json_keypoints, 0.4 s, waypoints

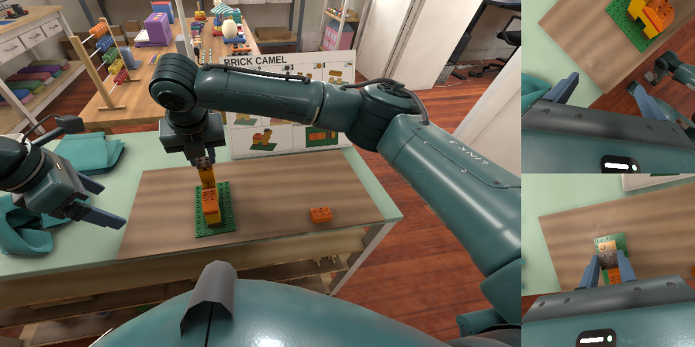R 490 54 872, 30 1 -95, 4 -100 0, 31. L 395 232 870, 20 -28 -94, -82 -57 0, 100. Base. Camera 109 -14 1204, 68 -12 -72, -17 -99 0
{"right": {"points": [454.0, 52.6, 986.2, 489.0, 79.5, 871.7, 491.1, 28.6, 871.7]}, "left": {"points": [371.1, 265.7, 982.9, 345.7, 198.1, 869.9, 443.8, 266.7, 870.3]}, "base": [0.0, 0.0, 0.000]}

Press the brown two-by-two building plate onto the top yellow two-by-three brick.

{"right": {"points": [452.6, 51.8, 983.1, 489.3, 62.9, 868.9, 490.0, 42.6, 868.9]}, "left": {"points": [370.9, 266.2, 982.9, 345.6, 198.4, 870.0, 443.7, 267.1, 870.2]}, "base": [0.1, 0.0, 0.000]}
